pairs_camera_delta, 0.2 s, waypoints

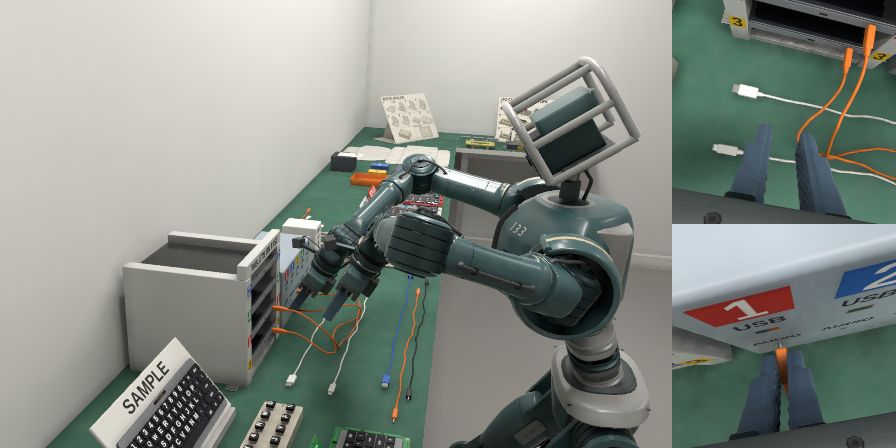R -98 197 1522, -54 76 37, 21 -30 93, 8. L -10 178 1294, -52 78 36, 20 -30 93, 21. Base. Camera 1544, 4 -95 -31

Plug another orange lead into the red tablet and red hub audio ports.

R: position x=-14 y=-3 z=+3 rotation rx=+0.2 ry=-0.2 rz=+0.7 grip=-7 | L: position x=-1 y=+0 z=+0 | base forward=+0 left=+0 turn_left=+0.0
